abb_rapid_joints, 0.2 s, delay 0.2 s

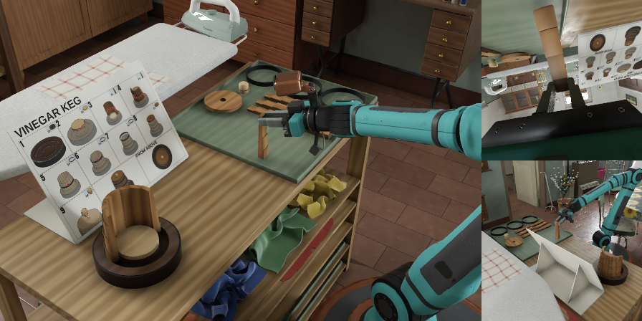R joints 20 -26 141 100 31 -112, 547 -58 141, 94 20 -28, -20 98 0, 25. Camera -172 965 938, 49 -63 -60, -79 -62 0
MoveAbsJ [20.2,-26.4,141.2,100.1,31.0,-111.6], vmax, fine, tool0;
g_MoveTo 25.3;

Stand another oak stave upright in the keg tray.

MoveAbsJ [20.4,-26.1,141.3,100.3,31.2,-111.9], vmax, fine, tool0;
g_MoveTo 14.2;
